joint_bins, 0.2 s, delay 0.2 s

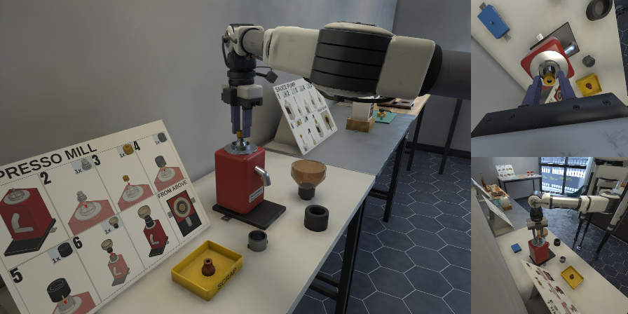R joints -26 98 90 73 83 93 71, 846 -111 231, 0 1 -100, -88 47 0, 33. Torso joints 646. Camera 524 583 471, 41 -83 -38, -90 -44 -1

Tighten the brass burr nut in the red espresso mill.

128 130 131 129 125 125 48 76 128
